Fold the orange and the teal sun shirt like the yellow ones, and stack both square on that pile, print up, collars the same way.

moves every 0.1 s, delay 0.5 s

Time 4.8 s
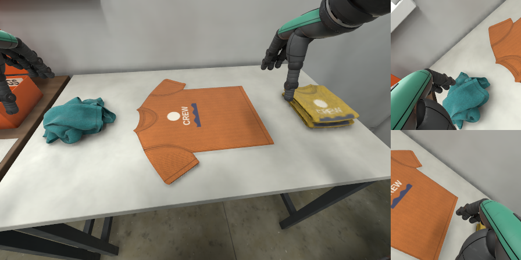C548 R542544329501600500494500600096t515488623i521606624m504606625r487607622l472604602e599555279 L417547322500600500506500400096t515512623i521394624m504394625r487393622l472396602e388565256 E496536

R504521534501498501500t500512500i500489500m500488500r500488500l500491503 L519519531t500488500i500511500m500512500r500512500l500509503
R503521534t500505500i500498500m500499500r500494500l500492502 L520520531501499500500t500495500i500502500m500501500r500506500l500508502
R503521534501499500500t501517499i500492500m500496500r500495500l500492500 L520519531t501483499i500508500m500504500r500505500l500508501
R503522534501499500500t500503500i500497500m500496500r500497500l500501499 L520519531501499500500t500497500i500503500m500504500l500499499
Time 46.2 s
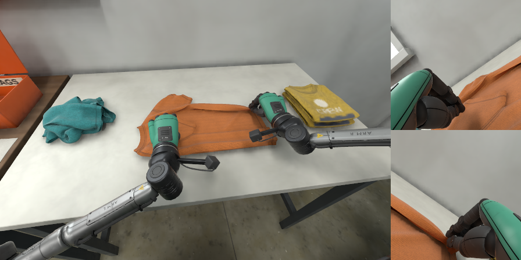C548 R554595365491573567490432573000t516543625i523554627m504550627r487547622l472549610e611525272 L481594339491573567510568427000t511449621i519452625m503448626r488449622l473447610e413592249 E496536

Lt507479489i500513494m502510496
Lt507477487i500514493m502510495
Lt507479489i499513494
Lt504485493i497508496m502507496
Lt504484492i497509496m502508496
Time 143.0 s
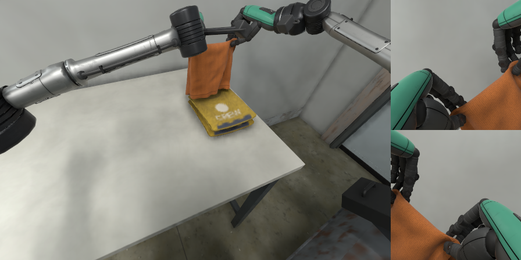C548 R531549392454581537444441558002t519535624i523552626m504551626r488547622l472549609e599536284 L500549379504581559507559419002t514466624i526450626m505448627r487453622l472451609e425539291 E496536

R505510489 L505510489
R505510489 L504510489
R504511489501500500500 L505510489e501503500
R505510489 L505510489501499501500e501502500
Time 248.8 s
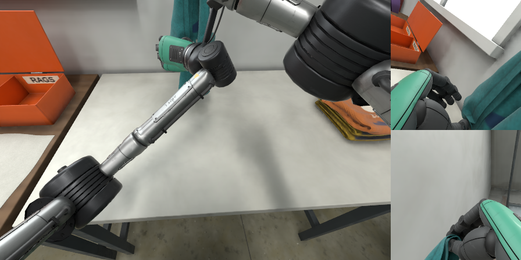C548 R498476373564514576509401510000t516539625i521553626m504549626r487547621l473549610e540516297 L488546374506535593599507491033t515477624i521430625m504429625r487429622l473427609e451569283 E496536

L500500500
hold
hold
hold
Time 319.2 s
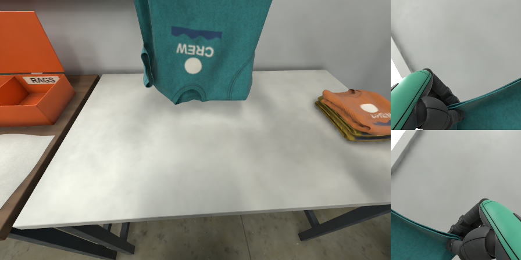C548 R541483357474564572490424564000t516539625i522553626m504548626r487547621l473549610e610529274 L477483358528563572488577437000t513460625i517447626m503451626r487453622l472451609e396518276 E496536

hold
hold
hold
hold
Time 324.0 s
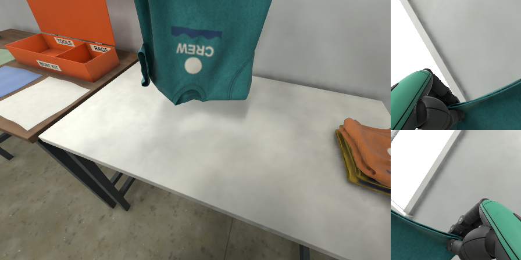C548 R541483358474564572490424564000t516539625i522553626m504548626r487547621l473549610e609529274 L476483358528563572489577437000t513460625i517447626m503451626r487453622l472451609e396518276 E496536

R503502495500498499500 L504502488
R503501495500497499500 L504501488499500500500
R503501495499497500500 L504501488499501500500
R504502495499498500500 L505502488
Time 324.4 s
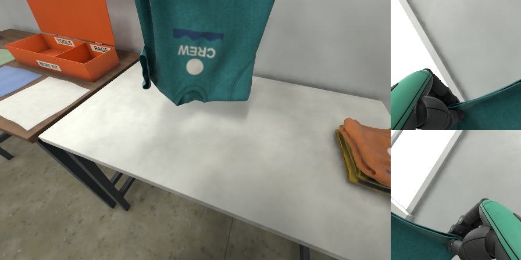C548 R542484356472565571488424564000t516539625i522553626m504548626r487547621l473549610e611530272 L478484354528564572488576437000t513460625i517447626m503451626r487453622l472451609e396518275 E496536

R504502495499498500500 L505502488499501500500
R504502495499498500500 L504502489
R503502496499498500500 L504502488499500501500
R503502496499498500500 L504502488499500501500
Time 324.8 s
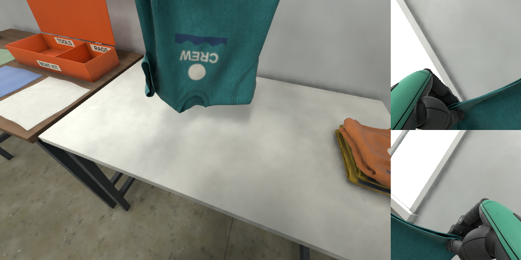C548 R543484354470565569485425564000t516539625i522553626m504548626r487547621l473549610e613530269 L480485349529565571487576436000t513460625i517447626m503451626r487453622l472451609e395518274 E496536

R504501495499497500500 L505501488499501500500
R504501495 L504501489499501500500e497497497
R504502496499498499500 L504502488
R503502496499498499500 L504502488499501501500
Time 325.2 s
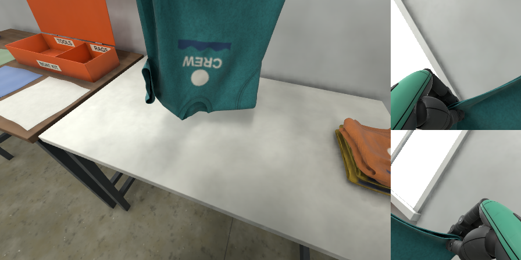C548 R545486352468566568483426565000t516539625i522553626m504548626r487547621l473549610e615530267 L482486344529566570486575435000t513460625i517447626m503451626r487453622l472451609e395518274 E496536

R503501495499498500500 L505502488
R503502495499498500500 L505502489499501500500
R504502495500497500500 L505501489
R504502496500497500500 L505501488499500500500
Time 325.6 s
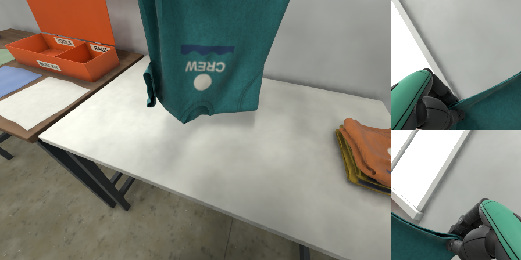C548 R546487350466567566481427565000t516539625i522553626m504548626r487547621l473549610e617531264 L484487339529567569486574434000t513460625i517447626m503451626r487453622l472451609e394517273 E496536

R504502496499498500500 L505502488498500501500
R503502495499498499500 L504502488
R503501495499498499500 L504502488499501500500
R503501495499498500500 L504501488
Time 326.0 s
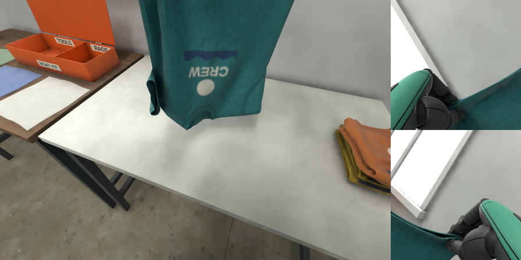C548 R548487348464568564478427565000t516539625i522553626m504548626r487547621l473549610e618531261 L486488334530567567484573434000t513459625i517447626m503451626r487453622l472451609e394516273 E496536

R503502496499498500500 L504502489499501500500
R504502496499498500500 L504502489
R504502495499497500500 L505502488499501501500
R503502495 L505502488e501493498
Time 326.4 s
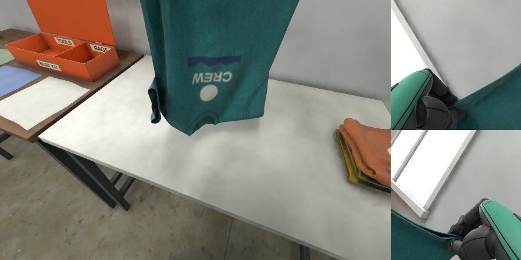C548 R549488346462569562476428565000t516539625i522553626m504548626r487547621l473549610e620531258 L488489328530569566484572432000t513459625i517447626m503451626r487453622l472451609e395515274 E496536

R503501496500498500500 L504501489e500494498
R502500497 L502500493
hold
L500500500
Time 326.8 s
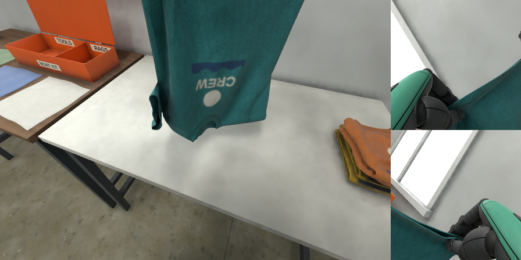C548 R551489344460570560474429565000t516539625i522553626m504548626r487547621l473549610e621531255 L490490323531570565483571432000t513459625i517447626m503451626r487453622l472451609e395514274 E496536

hold
hold
hold
hold
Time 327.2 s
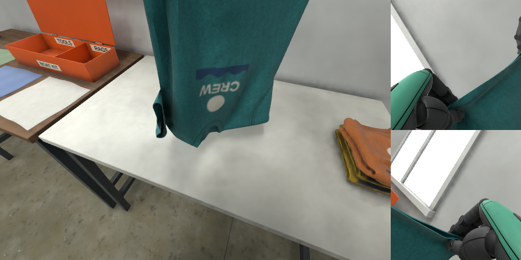C548 R551490343459570559472429565000t516539625i522553626m504548626r487547621l473549610e622531254 L491490321531570565482571432000t513459625i517447626m503451626r487453622l472451609e395513273 E496536

R500500500 L501499500
hold
hold
hold
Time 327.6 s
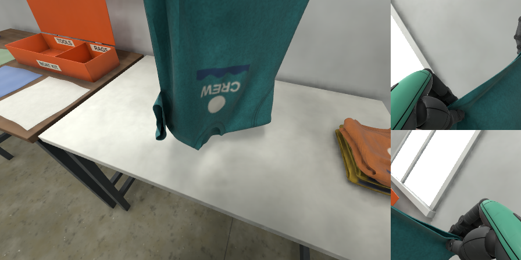C548 R551490343459570559472429565000t516539625i522553626m504548626r487547621l473549610e622531254 L491490321531570565482571432000t513459625i517447626m503451626r487453622l472451609e395513273 E496536

hold
hold
hold
hold
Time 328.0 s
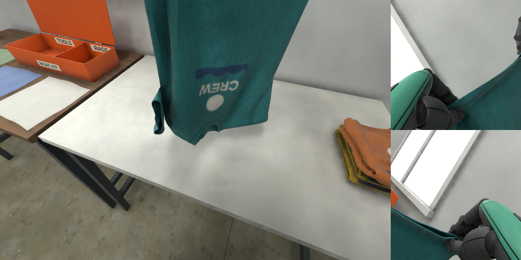C548 R551490343459570559472429565000t516539625i522553626m504548626r487547621l473549610e622531253 L491490321531570565482571432000t513459625i517447626m503451626r487453622l472451609e396513273 E496536

hold
hold
hold
hold
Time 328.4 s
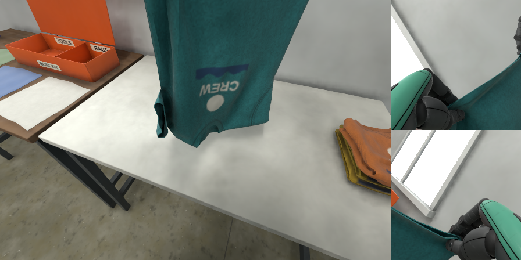C548 R551490343459570559472429565000t516539625i522553626m504548626r487547621l473549610e622531253 L492490321531570565482571432000t513459625i517447626m503451626r487453622l472451609e396513274 E496536

hold
hold
hold
hold
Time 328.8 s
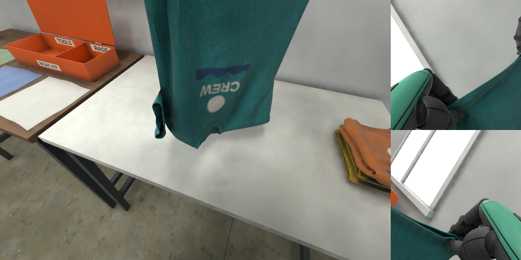C548 R551490343459570559472429565000t516539625i522553626m504548626r487547621l473549610e622531253 L492490321531570565482571432000t513459625i517447626m503451626r487453622l472451609e396513274 E496536

hold
hold
hold
hold
hold
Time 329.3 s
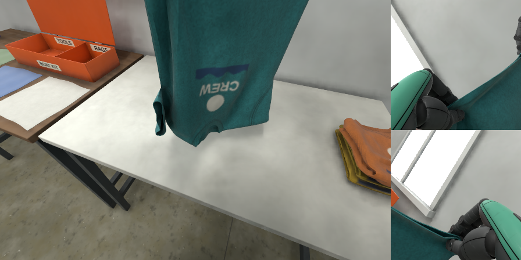C548 R551490343459570559472429565000t516539625i522553626m504548626r487547621l473549610e622531253 L492490321531570565482571432000t513459625i517447626m503451626r487453622l472451609e396513274 E496536

hold
R497505507499500499500 L497505507499499500500
R494510515 L494510514498498500500
R493513519498500499500 L492513518497497500500
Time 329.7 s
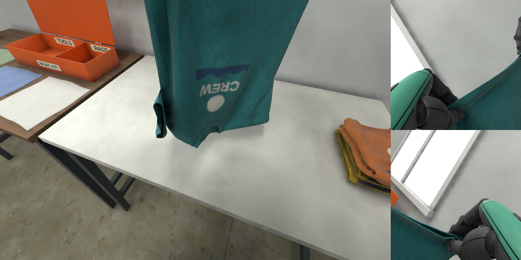C548 R551490343459570559472429565000t516539625i522553626m504548626r487547621l473549610e622531253 L492490321531570565482571432000t513459625i517447626m503451626r487453622l472451609e396513274 E496536

R494513519498500499500 L492512519497497500500
R493512517 L493512518498497500500
R493512517499500499500 L493512517498497500500
R493515519 L493515518498497500500
R492518521499500499500e494504510 L492519521498496501500
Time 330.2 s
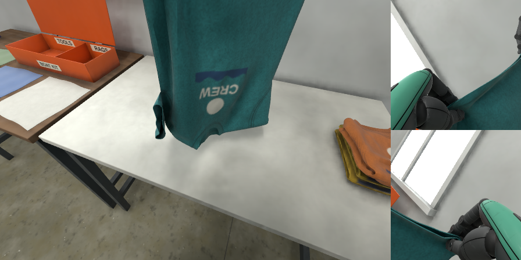C548 R549494348460571558471431566000t516539625i522553626m504548626r487547621l473549610e620532258 L490494325529572564484569429000t513459625i517447626m503451626r487453622l472451609e395515274 E496536

R492520521498500499500 L492520522498496501500
R492520521 L492519521498497500500
R492520521499500500500 L492520520497497500500e499507500
R492520521499500500500 L492520520498496500500e499506500
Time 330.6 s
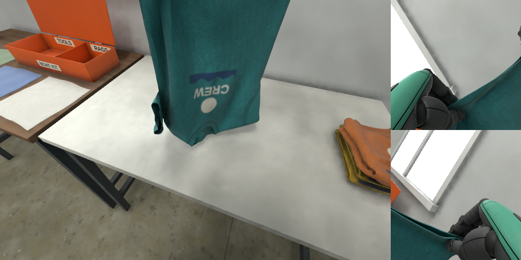C548 R546500356461573556470432567000t516539625i522553626m504548626r487547621l473549610e617535264 L486500334526574562487566426000t513459625i517447626m503451626r487453622l472451609e394519274 E496536

R492520521498501499500 L493520521498496500500
R492520521 L493520522498497500500
R492521522 L492521522498497500500
R492523522499500500500 L492523521497496500500
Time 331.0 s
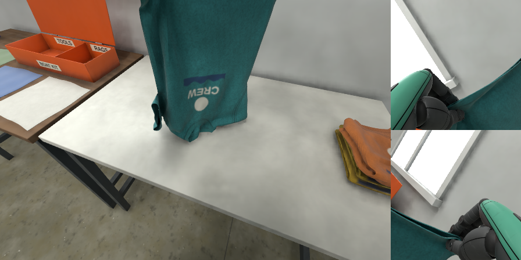C548 R543509366461575554469434569000t516539625i522553626m504548626r487547621l473549610e613537269 L483509343522577560490563423000t514459625i517447626m503451626r487453622l472451609e394523274 E496536

R491524522 L492523522497496500500
R491523522 L492523522498496500500
R492523522500500499500 L492523522498496500500e503506503
R492524522499500499500 L492523522497496500500
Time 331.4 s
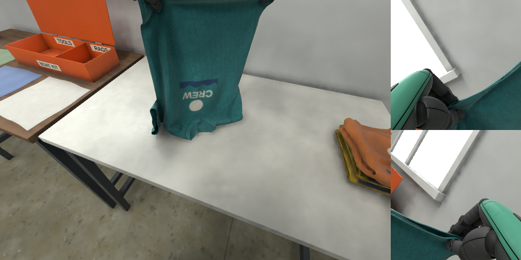C548 R540518375462576553469436570000t516539625i522553626m504548626r487547621l473549610e609540274 L479518353519578559494561421000t514459625i517447626m503451626r487453622l472451609e394527275 E496536

R492523522 L492523522497496500500
R492524522 L492523522498496500500
R491524522499501500500 L491523522498496500500
R492522520 L492522521498497500500
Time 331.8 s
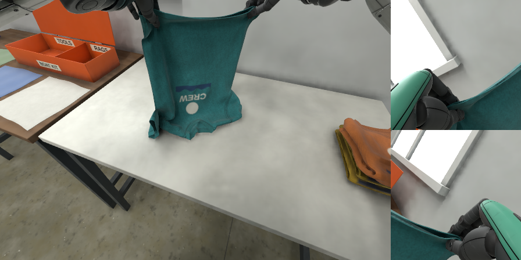C548 R536529385463577551468437571000t516539625i522553626m504548626r487547621l473549610e603544279 L476529362515581557499557418000t514459625i517447626m503451626r487453622l472451609e396530277 E496536

R495512512 L495514513
R499504504
hold
hold
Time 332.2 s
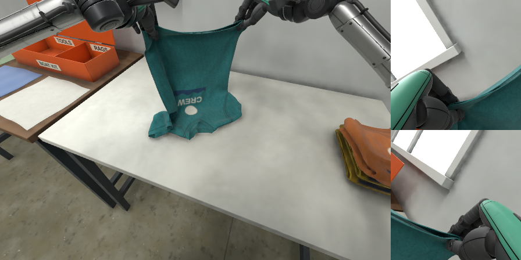C548 R532539395463578550468439572000t516539625i522553626m504548626r487547621l473549610e596547284 L472539372512583554504554416000t514459625i517447626m503451626r487453622l472451609e398534279 E496536

hold
hold
hold
R500499500 L500500500
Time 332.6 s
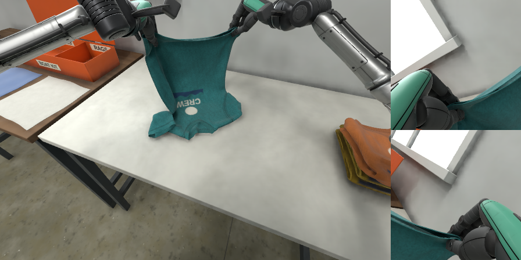C548 R531543398463578550468439573000t516539625i522553626m504548626r487547621l473549610e594548286 L471543375512584553505553415000t514459625i517447626m503451626r487453622l472451609e399535279 E496536

Re501496500
R500499500
hold
hold
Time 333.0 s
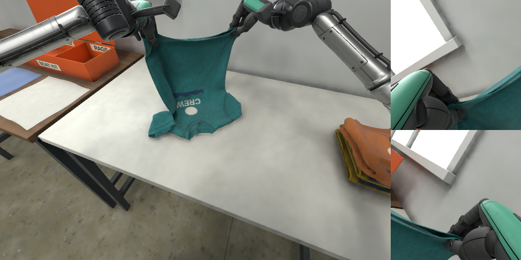C548 R531543398463578550468439573000t516539625i522553626m504548626r487547621l473549610e594548286 L471543375511584553505553415000t514459625i517447626m503451626r487453622l472451609e399535279 E496536

hold
hold
hold
hold
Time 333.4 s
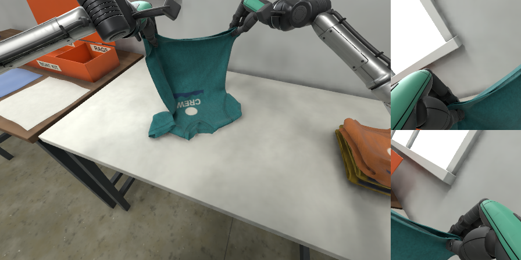C548 R531543398463578550468439572000t516539625i522553626m504548626r487547621l473549610e594547286 L471543376511584553505553415000t514459625i517447626m503451626r487453622l472451609e399535279 E496536

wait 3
R498511506 L497510506498499500500
R495523512501501500500 L494522512497498500500
R493528515501501501500 L494528515498498500500e505508503
R494527515502501501500 L494527515498498500500e505506503
R495527514 L493526515498498500500e505507503
R495526514501501501500 L493526514498498500500e506508503
R494526514501502501500 L494525514498498500500
